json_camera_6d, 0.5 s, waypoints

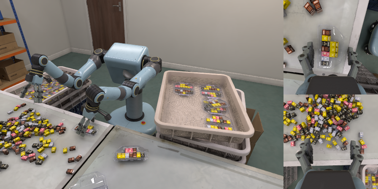R -621 32 1035, -23 97 -3, -91 -21 35, 104. L -288 172 979, -33 77 55, 31 -46 83, 95. Camera 674, -1 -85 -53
{"right": {"position": [-0.621, 0.032, 1.035], "rotation": [-0.338, -0.106, -0.935, -0.912, -0.209, 0.353], "gripper": 0.104}, "left": {"position": [-0.288, 0.172, 0.979], "rotation": [-0.890, -0.448, 0.087, 0.313, -0.461, 0.831], "gripper": 0.095}}

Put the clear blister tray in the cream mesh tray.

{"right": {"position": [-0.621, 0.032, 1.035], "rotation": [-0.338, -0.106, -0.935, -0.912, -0.209, 0.353], "gripper": 0.104}, "left": {"position": [-0.288, 0.174, 0.978], "rotation": [-0.887, -0.452, 0.093, 0.321, -0.460, 0.828], "gripper": 0.070}}
